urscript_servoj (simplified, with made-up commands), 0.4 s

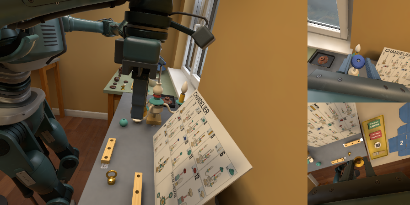R joints 107 85 -88 103 -84 109 -143, 367 -464 345, -1 0 -100, -32 -95 0, 29. L joints 88 28 -86 109 36 -73 -107, 566 24 336, 81 -20 -56, -25 -97 -1, 41. Torso joints 466. Base. Camera 307 -727 483, 29 86 -42, 96 -26 12
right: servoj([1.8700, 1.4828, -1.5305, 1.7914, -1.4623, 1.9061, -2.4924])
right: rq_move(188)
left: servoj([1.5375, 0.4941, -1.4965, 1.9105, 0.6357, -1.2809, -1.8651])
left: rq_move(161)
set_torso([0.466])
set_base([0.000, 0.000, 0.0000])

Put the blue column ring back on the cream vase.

right: rq_move(255)
left: servoj([1.5435, 0.4813, -1.4914, 1.8769, 0.7069, -1.2865, -1.8997])
left: rq_move(183)
set_base([0.000, 0.000, 0.0001])
